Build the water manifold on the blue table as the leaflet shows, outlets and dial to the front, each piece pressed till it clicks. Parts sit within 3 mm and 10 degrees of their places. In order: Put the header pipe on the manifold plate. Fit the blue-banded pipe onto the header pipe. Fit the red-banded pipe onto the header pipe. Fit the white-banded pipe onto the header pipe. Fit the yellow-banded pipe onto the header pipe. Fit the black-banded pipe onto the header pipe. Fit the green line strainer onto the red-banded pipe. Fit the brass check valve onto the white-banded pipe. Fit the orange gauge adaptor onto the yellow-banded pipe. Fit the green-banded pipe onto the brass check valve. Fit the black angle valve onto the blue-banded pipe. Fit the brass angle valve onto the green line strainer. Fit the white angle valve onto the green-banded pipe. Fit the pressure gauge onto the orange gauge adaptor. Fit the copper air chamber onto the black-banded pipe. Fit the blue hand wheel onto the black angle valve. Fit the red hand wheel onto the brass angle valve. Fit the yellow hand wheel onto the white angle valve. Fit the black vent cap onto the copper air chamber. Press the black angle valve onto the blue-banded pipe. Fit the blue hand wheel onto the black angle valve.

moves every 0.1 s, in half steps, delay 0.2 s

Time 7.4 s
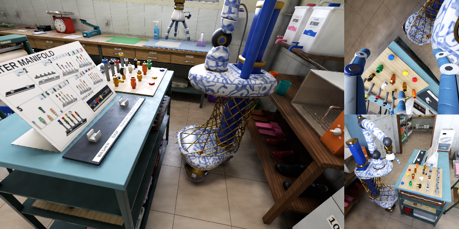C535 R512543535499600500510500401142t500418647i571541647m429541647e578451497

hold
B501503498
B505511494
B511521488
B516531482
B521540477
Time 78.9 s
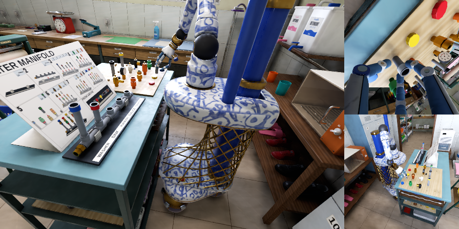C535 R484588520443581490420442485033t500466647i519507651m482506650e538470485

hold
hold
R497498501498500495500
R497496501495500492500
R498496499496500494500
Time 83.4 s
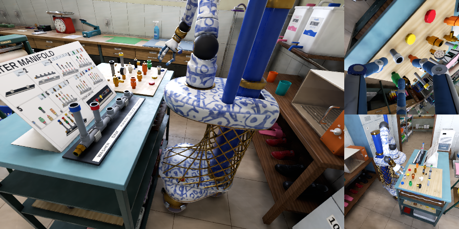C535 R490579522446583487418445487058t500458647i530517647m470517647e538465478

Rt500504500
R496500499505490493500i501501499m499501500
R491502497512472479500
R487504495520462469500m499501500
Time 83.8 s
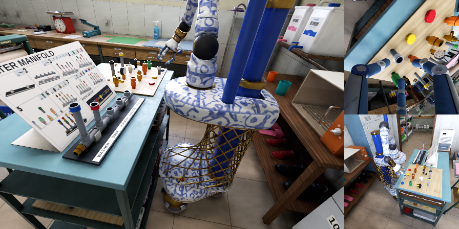C535 R490579522447584487417445486054t500464647i530518647m470517646e538465478

R485504495522458468500t500499500
R486504493521456465500
R487504495521458465500
R485504495522458468500
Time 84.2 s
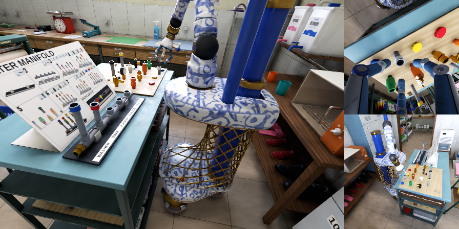C535 R488580520470595488417468455056t500464647i531518646m469518647e530464475

R486504493522456468500
R488504493517466472500
R494502498509484486500
R500500500
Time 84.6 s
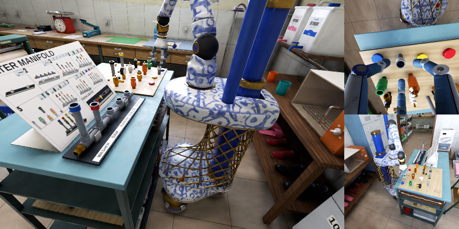C535 R485581520496600498431496428056t500463647i531518646m469518647e520463470

hold
hold
hold
hold
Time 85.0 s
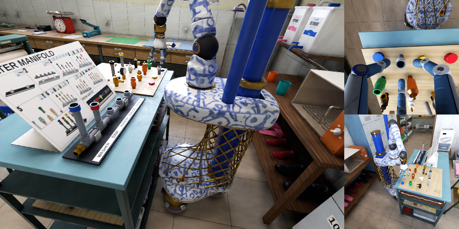C535 R485581519500600500434500425056t500463647i531518646m469518647e518463469

R500516500t500506500i496498500m504498500
R497530501
R497534503t500506500i496498500m504498500
R497530501t500506500i497498500m504498500
R500522500t500506500i497498500m504498500
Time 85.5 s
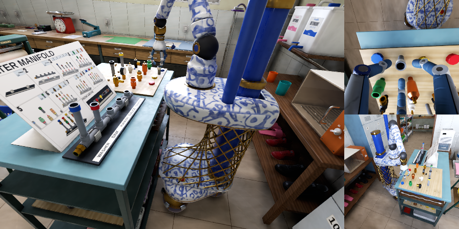C535 R485584520500600500434500425049t500468647i529517646m472516647e516464471

R501514498t500506499i497498500m504497500
R500506500t500506500i497498501m504497500
R500502500t500505500i497498500m504497500
Rt500505500i496497500m504498500
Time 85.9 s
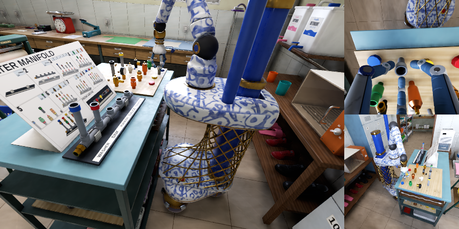C535 R485589520500600500434500425038t500475647i525515646m476514647e515467474

Rt500505500i496497500m504498500
Rt500505500i496497500m504498500
Rt500505500i496498500m504498500
Rt500501500i499500500m505497500
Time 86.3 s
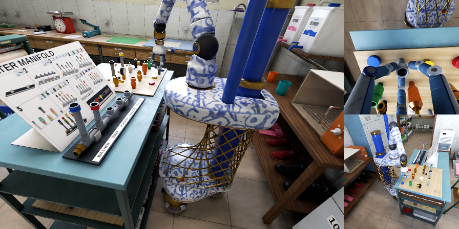C535 R485590520500600500434500425027t500482647i521512647m480511647e515467474

Rt500507496i490494495m510494495
Rt500515492i480489489m519489489
Rt500516492i479488489m519489488
R500496500i480489489
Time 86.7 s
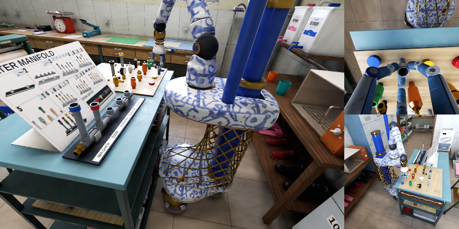C535 R485590520500600500434500425022t500484647i520511647m483510647e515467474

R499474497
R498452489t500515492i479489489
R489446460m519490489
R478450432t500516492i479488488m519489488
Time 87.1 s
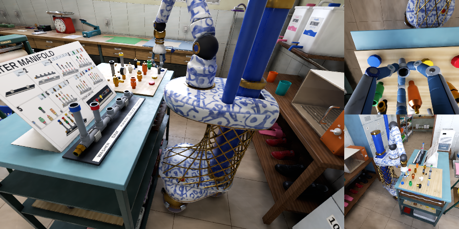C535 R485587520500600500434500425020t500485646i519511646m484509646e515466472

R472462413t500517490i476486486m522488486
R471474404t500519489i474485484m524487484
R471482400498500499500
R469486397
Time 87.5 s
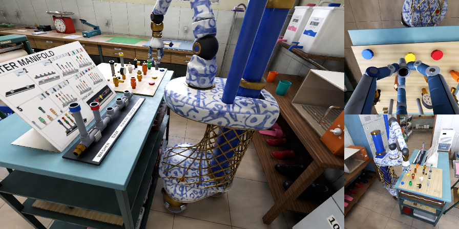C535 R481577506500600501434500425020t500486646i519511646m484509646e519459460

R469486397
R469486399
R469488399
R467488398
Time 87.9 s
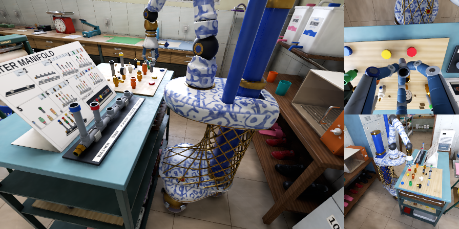C535 R474574484500600501434500425019t500486646i519511646m485509646e522455449

R467488398
R469488397
R469488397
R468488401
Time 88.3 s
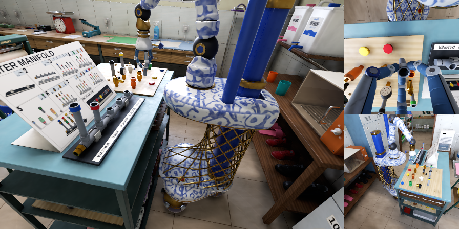C535 R467571462500600501434500425019t500486646i519511646m485509646e524453441

R467488398
R467490398
R467490398
R467488398
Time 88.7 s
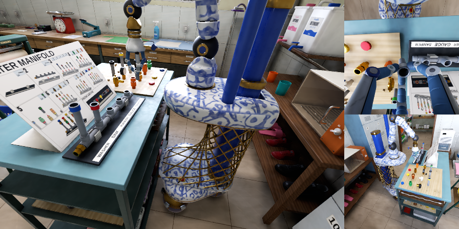C535 R460568440500600501434500425019t500486646i519511646m485509646e523453437

R469488399500500500500
R467490398
R467492398
R469492399
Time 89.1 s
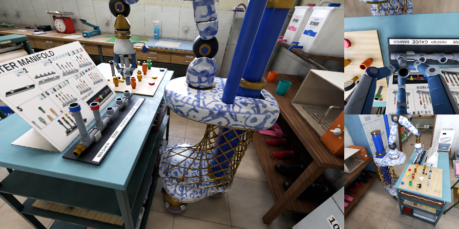C535 R453566418500600501433501425019t500486646i519511646m485509646e517455433

R471498404
R472504409
R477514423
R483522443
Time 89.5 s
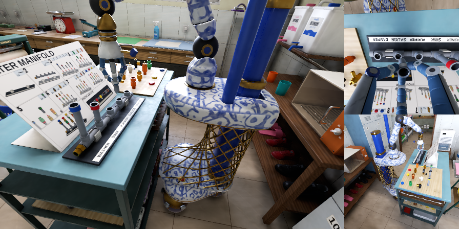C535 R447564396500600501433501425019t500486646i519511646m485509646e507458429

R490526469
R494526487
R499516497t501518490i473485483
hold
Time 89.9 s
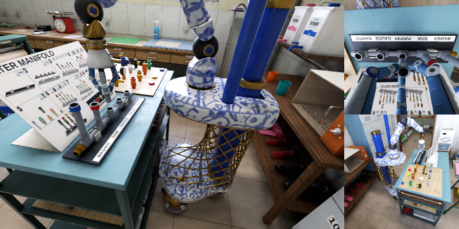C535 R443569383500600501433501425019t500486646i519510646m485509646e498463423

hold
hold
hold
R502510507491500501500
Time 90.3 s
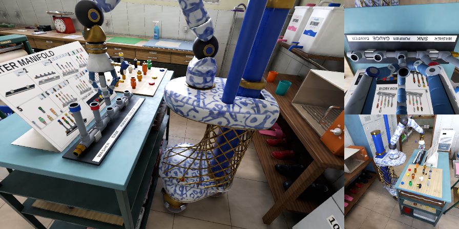C535 R442571383500600500433500425019t500486646i519510646m485509646e497464423

R502520511485500501500
R501524509487500500500
R501524503
R501522498
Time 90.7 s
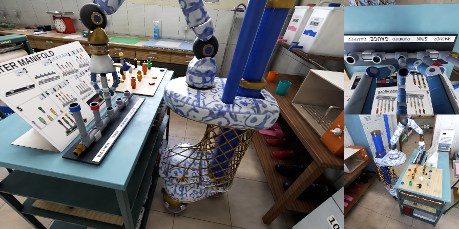C535 R443574384499600494433495426019t500486646i519510646m485509646e497464425

R500518500
hold
hold
hold
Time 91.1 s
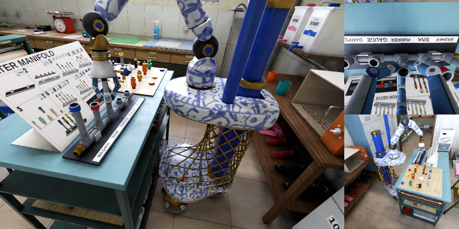C535 R443578384500600493433494426019t500486646i519510646m485509646e495465426

R500508500t501523486i468482477m528484479
R500518500t501524486i467481476m530483478
R500520500t501524485
R500520500t501524486
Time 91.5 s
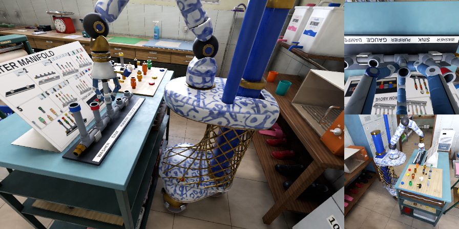C535 R443579384500600493433494426019t500486646i519510646m485509645e494465426

R500526500t501524485
R500528500
R500528500t500524485i468482478m529483478
hold
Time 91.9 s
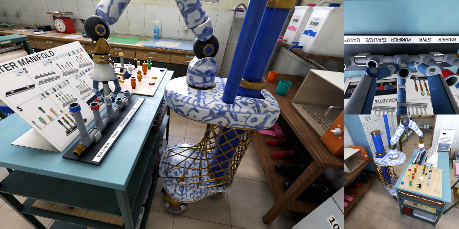C535 R443581384499600492434494426019t500487645i519511645m485509645e493466425

hold
R500514500
R502504501
R502500501
R502496501
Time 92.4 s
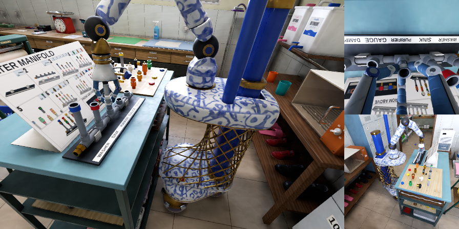C535 R443581384499600492433494426019t500487645i519511645m485509644e493466425

R502496501
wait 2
Rt500513494i482490491m516490491
R502500501t500499500i499500500m501500500
R501498503i501500500m499500500
R501492503t500499500i501500500m499500500
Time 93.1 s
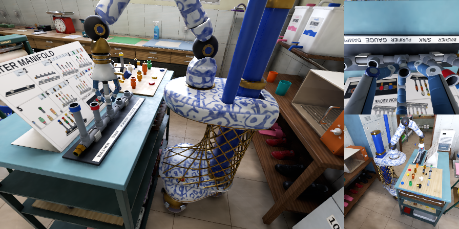C535 R443580384500600493433494426020t500486645i520511646m485509645e493466426

R501472504t500499499i501500499m499500499
R498450510t500497499i501500499m499501499
R492448540t500488500i506504499m493504500
R487458572502500501500t500482501i512507500m487507501
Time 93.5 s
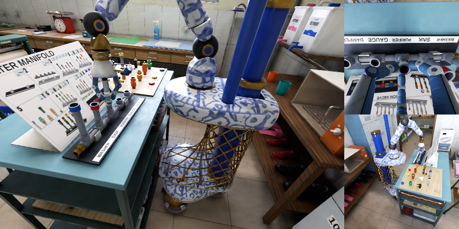C535 R443576385500600493433494426024t500484645i522512646m483510645e495465426

R483474594t500484502i510506501
R483484605i505503501m492504501
R482492608502500501500i500500501
R482496608504500501500
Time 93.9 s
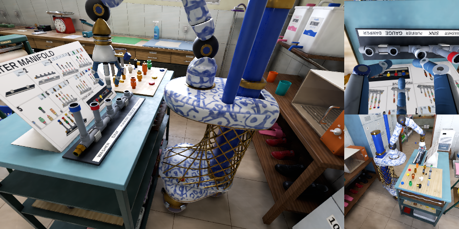C535 R440568401499600493434494425053t500466646i532518646m471517646e502461432

R482498606t500499500
R482498608504500499500
R482498608
R480500608504500501500
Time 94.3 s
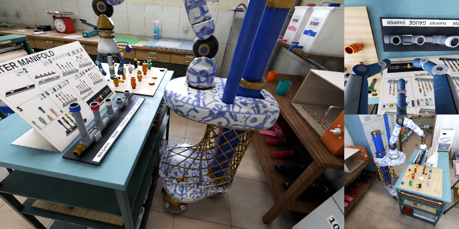C535 R436567425499600495434495425055t500464647i531518647m469518646e504460439

R481500606
R481498606504500501500
R482500608504502501500
R482500606504502501500
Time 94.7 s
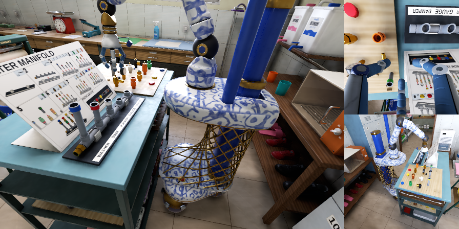C535 R432567449498600496434496425055t500464647i531518647m469518646e502462447

R482500608504500501500
R479498609505500504500
R482498608
R482498608504500501500
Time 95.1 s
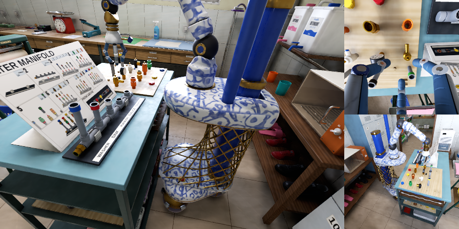C535 R428567472498600499434497425055t500464647i531518647m469518646e499465455

R481500606504500501500
R480500608
R482500608504500501500
R482500608
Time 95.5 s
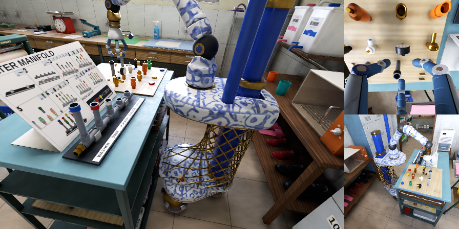C535 R424567496497600500433498425055t500464647i531518647m469518646e496472465

R481500606503500503500
R482500602503500503500
R483500592
R484502577504500501500
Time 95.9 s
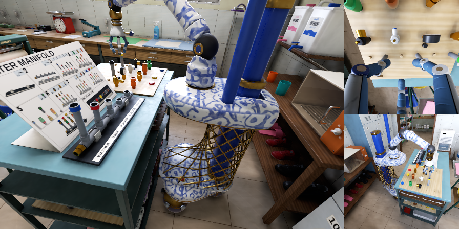C535 R420567519496600502434499425055t500464647i531518647m469518646e490483476

R489502560
R492500544
R494500523
R497500508
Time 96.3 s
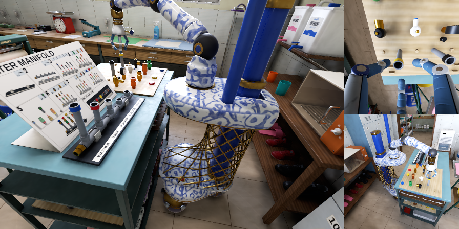C535 R417567535496600503434499425055t500464647i531518647m469518646e485497484

hold
hold
hold
R499512497t500503500i497498500m502499500
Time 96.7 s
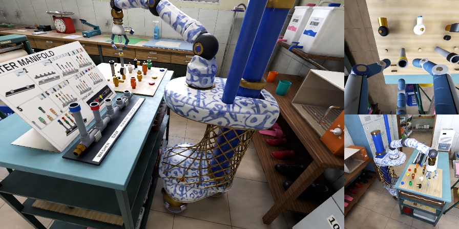C535 R417567537495600503434499425055t500464647i531518647m469518646e484501485

R499526496t500505500i495497500m504498500
R501530496t500505500i495497500
R501526498t500505500i495497500m504498500
R501520498t500505500i495497500m504498500
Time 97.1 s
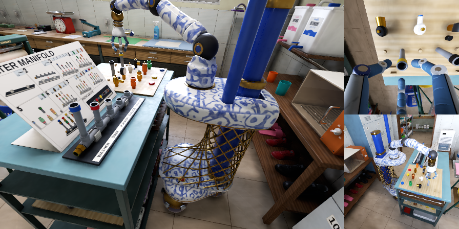C535 R417571536495600504434500425049t500468647i528516647m471516646e484501485

R500514500t500505500i495497500m504498500
Rt500505500i495497499m504498500
Rt500505500i495497499m504498500
Rt500505500i495497500m504497500
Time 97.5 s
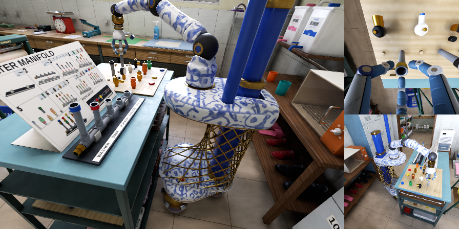C535 R417575536495600504434500425037t500474647i522513647m476514646e484501486

Rt500505500i496498500m504497500
Rt500505500i496498500m504497500
Rt500503500i498499500m504498500
Rt500501499i498499499m501499499
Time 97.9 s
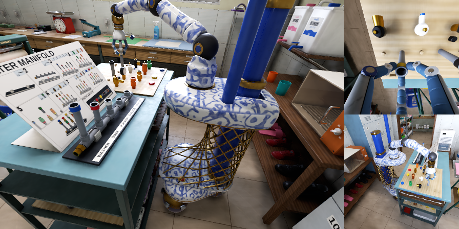C535 R417574536495600504434499425026t500480647i517510647m480511647e484501486

Rt500509496i488493494m511494495
Rt500517491i479487487m520488488
Rt500522488i474484482m526485483
R501494498m525486484
R501472496t500520490
R503448486m524487485
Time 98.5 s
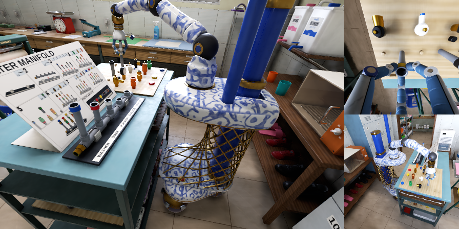C535 R417574536495600504434500425021t500482646i516509646m483509646e484501486

R507434458500502500500
R512436428
R515444407
R516452397
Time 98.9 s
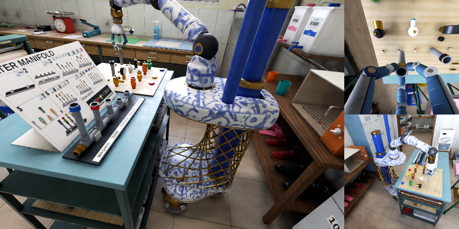C535 R418564530495600504433500426020t500483646i516509646m483509646e486494482

R517460395
R519466394498502499500
R520470392e535448451
R520474392m525488485
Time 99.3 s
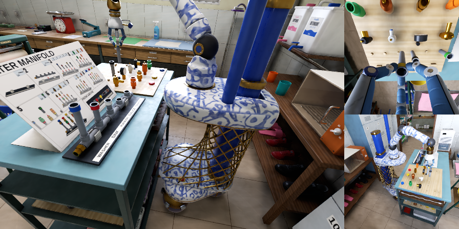C535 R421554508495600504433499426020t500483646i516509646m483509646e494476470

R523480391499500497500
R525484390499502497500
R527490391
R526494393
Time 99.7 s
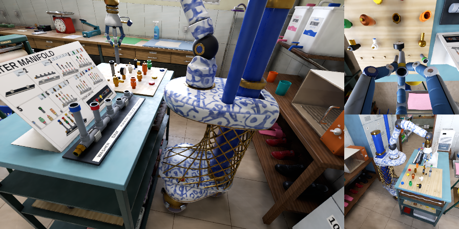C535 R426549484495600504432500427020t500483646i516509646m483509646e502465458

R527496391
R527496391497502497500
R527496391
R528498393
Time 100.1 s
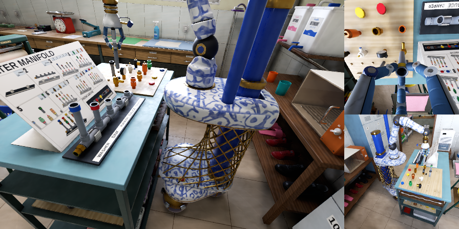C535 R432548461495600504431500427020t500483646i516509646m483509646e510459448

R528498393
R527500391
R526502393498502499500
R528502393i475483482m525489485
